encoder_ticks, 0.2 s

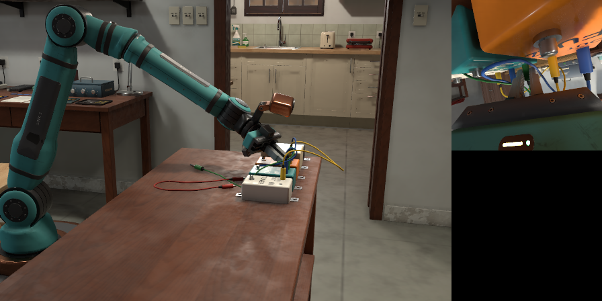R joints -33 15 108 -85 34 106, 825 353 70, 87 -10 -49, 12 99 -1, 13. Camera 1442 -791 452, -56 78 -26, 81 59 0
1668,2217,3277,1078,2440,3256,13

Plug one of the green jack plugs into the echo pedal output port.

1668,2216,3278,1079,2440,3255,0
